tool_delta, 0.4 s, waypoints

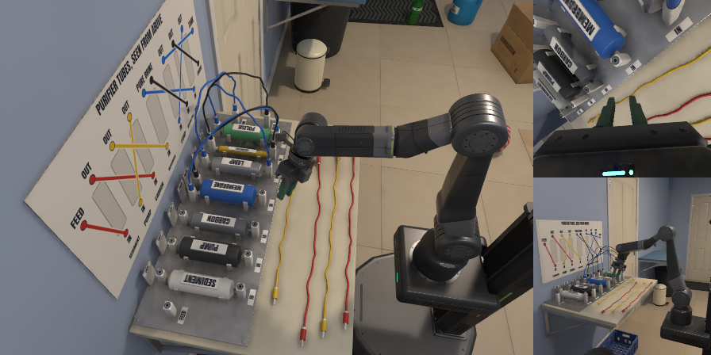R 50 887 623, -29 92 -25, 67 38 64, 25. Base. Camera 999, 0 79 61, 100 0 0

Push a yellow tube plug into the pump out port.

R429426539500474545500 B500500500
